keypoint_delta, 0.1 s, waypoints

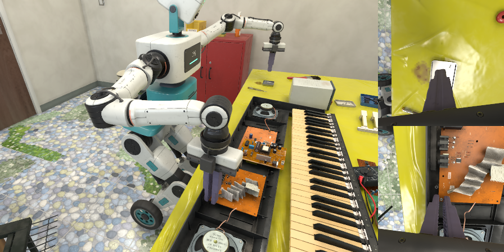R 61 479 446, 0 100 0, 86 0 -51, 9. L 529 424 1485, 0 100 0, 99 0 -11, 0. Base. Camera 516, 0 50 87, 100 0 0

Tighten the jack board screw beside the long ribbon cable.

R501500499492500488508500512 L500499501500500498500500498 B500500500
